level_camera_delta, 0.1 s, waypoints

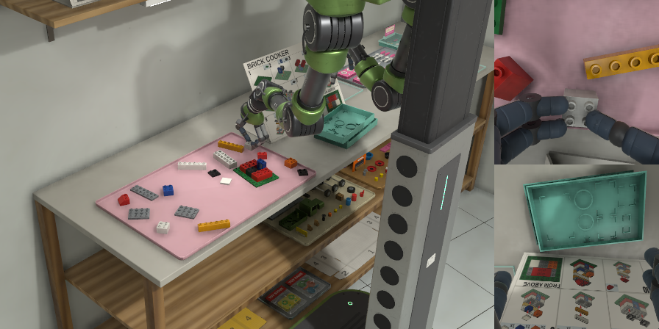R 352 1037 2297, 0 100 0, -61 0 -79, 126, tips 0 -75 146, 12 74 147, -12 74 147. L 31 1230 2115, -1 100 1, -75 -1 66, 15, tips 0 16 129, 12 -15 130, -12 -15 130. Base. Camera 2034, 1 53 85, 100 -1 0

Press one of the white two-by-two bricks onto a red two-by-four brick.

R500500500500501501500i500500500m500500500 L500488500500498500485t500494497i500505498m500505498 B499501500
